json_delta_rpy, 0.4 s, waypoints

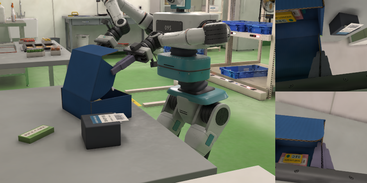R 570 -90 207, 80 -3 -60, -5 -100 -2, 2. L 566 162 208, 91 7 -41, -8 100 -2, 2. Base. Camera 1236 1295 473, -55 -79 -26, -82 57 0

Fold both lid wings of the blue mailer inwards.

{"right": {"position": {"x": -22.4, "y": -0.1, "z": -30.8}, "rotation": {"roll": 0.4, "pitch": -13.3, "yaw": -0.1}, "grip": 0.00}, "left": {"position": {"x": -22.6, "y": -0.9, "z": -31.1}, "rotation": {"roll": 0.0, "pitch": -13.7, "yaw": -0.2}, "grip": 0.00}}
